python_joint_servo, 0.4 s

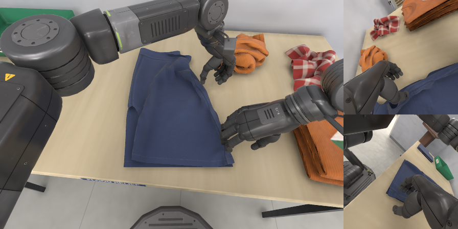R joints 72 72 -56 135 108 -69 -31, 322 -178 61, 0 0 -100, 0 100 0, 47, tips 15 16 125, 21 78 125, 4 78 126, -13 78 121, -28 80 109. L joints 105 -4 -92 58 100 -68 -12, 547 -139 58, -7 23 -97, -28 93 24, 47, tips 15 -16 124, 21 -78 125, 4 -78 125, -13 -78 121, -27 -81 109. Torso joints 173. Base. Head -1 46. Camera 161 -4 441, 56 -1 -83, -2 -100 0
right.servo_j([1.261, 1.255, -0.969, 2.357, 1.878, -1.200, -0.541])
right.gripper.move(0.047)
right.move_thumb(0.015, 0.016, 0.125)
right.move_index(0.021, 0.078, 0.125)
right.move_middle(0.004, 0.078, 0.126)
right.move_ring(-0.013, 0.078, 0.121)
right.move_little(-0.028, 0.080, 0.109)
left.servo_j([1.836, -0.076, -1.612, 1.013, 1.747, -1.180, -0.211])
left.gripper.move(0.047)
left.move_thumb(0.015, -0.016, 0.124)
left.move_index(0.021, -0.078, 0.125)
left.move_middle(0.004, -0.078, 0.125)
left.move_ring(-0.013, -0.078, 0.121)
left.move_little(-0.027, -0.081, 0.109)
torso.move(0.173)
base.move(0.000, 0.000, 0.000)
head.move(-0.018, 0.798)

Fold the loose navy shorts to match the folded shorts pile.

right.servo_j([1.375, 1.305, -0.883, 2.327, 1.935, -1.263, -0.344])
right.gripper.move(0.051)
right.move_thumb(0.015, 0.013, 0.125)
right.move_index(0.021, 0.080, 0.125)
right.move_middle(0.004, 0.079, 0.125)
right.move_ring(-0.013, 0.081, 0.121)
right.move_little(-0.028, 0.083, 0.109)
left.servo_j([1.924, 0.079, -1.573, 1.210, 1.756, -1.123, -0.063])
left.gripper.move(0.053)
left.move_thumb(0.015, -0.013, 0.124)
left.move_index(0.021, -0.081, 0.125)
left.move_middle(0.004, -0.081, 0.125)
left.move_ring(-0.013, -0.081, 0.121)
left.move_little(-0.027, -0.084, 0.109)
torso.move(0.172)
